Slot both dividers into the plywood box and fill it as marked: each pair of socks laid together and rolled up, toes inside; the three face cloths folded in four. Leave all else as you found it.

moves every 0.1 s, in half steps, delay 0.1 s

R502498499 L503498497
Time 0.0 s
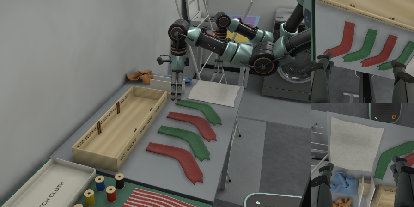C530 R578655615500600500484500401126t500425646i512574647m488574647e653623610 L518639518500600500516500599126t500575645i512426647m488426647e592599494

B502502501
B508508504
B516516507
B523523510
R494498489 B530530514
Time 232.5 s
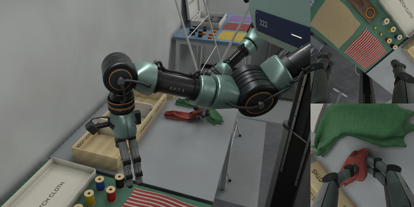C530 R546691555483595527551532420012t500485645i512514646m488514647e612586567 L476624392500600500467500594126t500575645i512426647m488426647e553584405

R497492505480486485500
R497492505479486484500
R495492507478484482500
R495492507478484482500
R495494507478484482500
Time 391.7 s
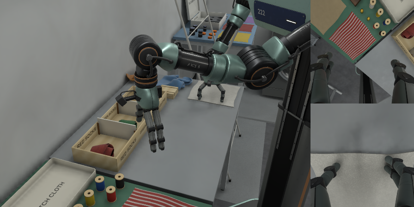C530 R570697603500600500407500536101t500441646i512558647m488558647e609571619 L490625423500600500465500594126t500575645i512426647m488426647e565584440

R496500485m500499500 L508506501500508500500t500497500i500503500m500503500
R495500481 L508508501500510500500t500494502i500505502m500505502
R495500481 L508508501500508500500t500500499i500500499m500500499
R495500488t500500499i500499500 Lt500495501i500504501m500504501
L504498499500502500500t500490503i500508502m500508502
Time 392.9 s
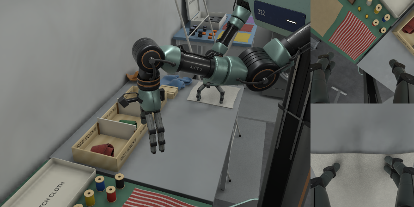C530 R569697599500600500407500536100t500441645i512558647m488558647e609573617 L491626424501600500471500596125t500571645i512430647m488430647e567586441

hold
hold
Rt500501500
R501500494 L503500495501500502500t500491500i500509500m500509500
R499500493i500501500 L505500491t500487500i500512500m500512500
R498500488m500501500 L510502484504502502500t500489500i500512500m500512500
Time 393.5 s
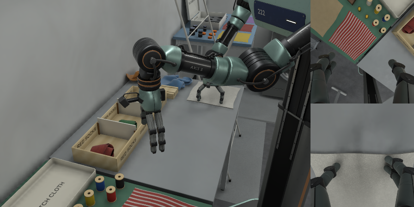C530 R569697599500600500407500536100t500441645i512558646m488558646e609573617 L492626423500600500471500596109t500564646i512438647m488438647e567587440

R494500484 L512504477t500493500i500511500m500511500
R493500479 L515506472505502503500t500500501i500503501m500503501
R493500479i500499500 L517506470507504505500t500505500i500499500m500499500
R492500478m500499500 L520506473508506504500i500491500m500491500
R491500474 L521506475507506502500t500504499
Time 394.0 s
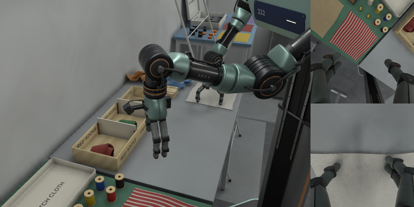C530 R567698595500600500407500536100t500441645i512559646m488559646e610575616 L495628417498600505474494596101t500562646i512444647m488444647e570589436

R490500472 L522510482505506503500t500501499i500495499m500495499
R489500471 L522512489505508503500
R486500465 L523514494505512503500t500498500i500502500m500502500
R485500460i500499501 L525516495507518505500i500502500m500502500
R484500456t500500501m500499501 L525520495505522506500t500497500i500501500m500501500
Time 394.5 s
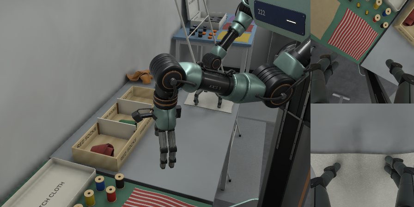C530 R563698586500600500407500536100t500441645i512558646m488558646e612581610 L501632414495599512486487598106t500562645i512439647m488439647e576595431

R484500456 L525522495505526506500t500491501i500506501m500506501
R483500452t500500501 L527526498505528506500t500498500i500503500m500503500
R482500450 L527528498504530507500t500498500i500505500m500505500
R482500450 L526528500504532507500t500494500i500504500m500504500
R482500450t500500499m500499500 L525528502505534509500t500496500i500504500m500504500
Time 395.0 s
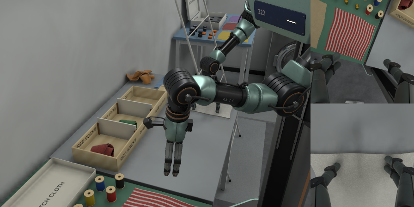C530 R558697573500600500407500536100t500441646i512558647m488558647e615590601 L507639413493598518514484598095t500556646i512444647m488444647e584601430

R482500450 L524530504505534509500t500491500i500504500m500504500
R481500448 L521530503503532510500i500504500m500504500
R479500447i500499500 L519530505502532509500t500493500i500510500m500510500
R481500448 L516528507502530509500t500504500i500501500m500501500
R482500453 L513528510502528509500t500497500i500506500m500506500
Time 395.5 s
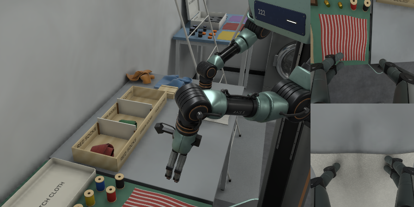C530 R553697561500600500407500536100t500441645i512558647m488558647e615597591 L512647414491597523542483589078t500547646i512452647m488452647e590604429

R482500453i500500499 L514530514503528510500t500498500i500505500m500505500
R484500456 L514532517503530510500t500490500i500511500m500511500
R486500457 L517536520502532512500t500491500i500505500m500505500
R487500462 L515538524502532512500t500492500i500510500m500510500
R486500465 L515538527502532512500i500505500m500505500
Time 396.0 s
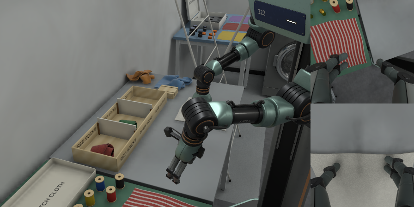C530 R548697548500600500407500536100t500441645i512558646m488558647e615605576 L516658420489595528569487571061t500539646i512461647m488461647e596608431

R487500469 L516538528502530512500t500495500i500510500m500510500
R490500472i500500501 L517540530500530513500t500495500i500505500m500505500
R491500476t500500501 L516536528500530513500t500495500i500506500m500506500
R492500478i500500501 L515532527502528512500t500494500i500506500m500506500
R493500479 L513530525500524510500t500494500i500506500m500506500
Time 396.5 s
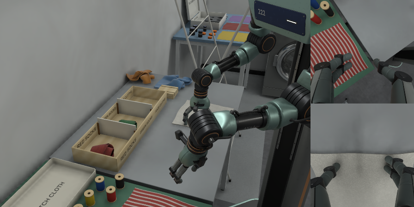C530 R545697541500600500407500536100t500440646i512558647m488558647e613608569 L519667427487594532586494551046t500533646i512470647m488470647e601610435

R493500482t500501500 L511526519499518508500t500494500i500505500m500505500
R493500485 L508520516501514507500t500496499i500501499m500501499
R495500491 L507512512501510504500t500492497i500506498m500506498
R499500496 L505506506500506503500t500497500i500502500m500502500
Lt500495499i500504499m500504499
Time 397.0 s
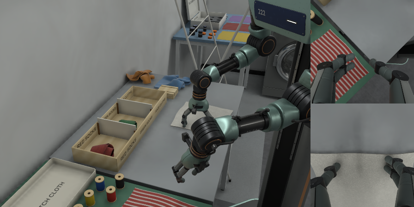C530 R543697537500600500407500536100t500441646i512558647m488558647e612609565 L521673431486593535593500538029t500523644i512477646m488477646e604611438

R502500499m500500499 Lt500491497i500508498m500508498
Lt500502501i500499501m500499501
hold
Lt500506502
Ri500501500m500498501 Li500498500m500498500
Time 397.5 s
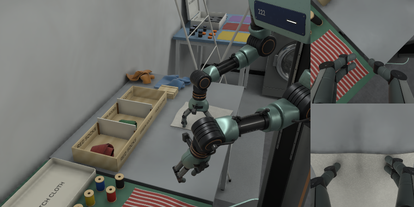C530 R543697537500600500407500536100t500441646i512558647m488558646e612609564 L521673431486593535593500537029t500523645i512478647m488478647e604611438

R500496500t500501500i500498500m500499501
R499488498498498501500t500503500i500496500m500496501
R495478497496498501500t500502500i500499500
R493472495496496501500t500506501i500497501m500494501
R492468494496496501500t500509501i500494501m500492501
